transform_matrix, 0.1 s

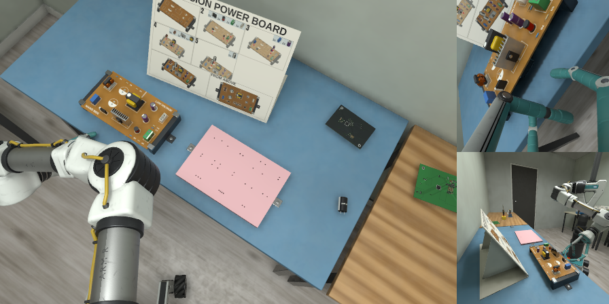R 639 -27 36, 66 -47 -59, -47 35 -81, 73, tips 0 54 154, 33 19 199, -33 19 199. Base. Camera 235 -358 983, 34 -4 -94, -3 -100 3
matrix: -0.585 -0.472 0.659 0.639 -0.811 0.348 -0.471 -0.027 -0.007 -0.810 -0.586 0.036; gripper: 0.073; thumb: 0.000 0.054 0.154; index: 0.033 0.019 0.199; middle: -0.033 0.019 0.199
base: 0.000 0.000 0.000

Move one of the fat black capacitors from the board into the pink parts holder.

matrix: -0.592 -0.473 0.652 0.659 -0.806 0.347 -0.480 -0.042 0.001 -0.810 -0.586 0.033; gripper: 0.074
